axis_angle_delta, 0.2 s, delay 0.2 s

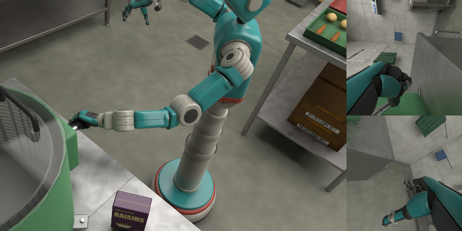R 386 31 1159, 0 0 -100, 100 0 0, 63, tips 10 -8 81, 14 69 82, 3 70 83, -8 70 80, -19 69 68. L 506 354 953, 60 27 -75, -75 52 -41, 0, tips 10 -30 80, 12 -33 82, 3 -31 81, -8 -34 79, -18 -45 72. Camera 308 947 1698, -9 -69 -72, -98 -5 18

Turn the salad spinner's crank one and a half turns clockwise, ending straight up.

right position: 0.0 -0.1 0.0
left position: -6.5 4.5 -1.6; rotation: 0.28 -0.90 0.34 0.9; thumb: 0.7 -1.1 -0.4; index: 0.1 1.0 -0.5; middle: 0.0 0.1 -0.1; ring: 0.0 0.1 0.0; little: -0.2 0.3 0.0
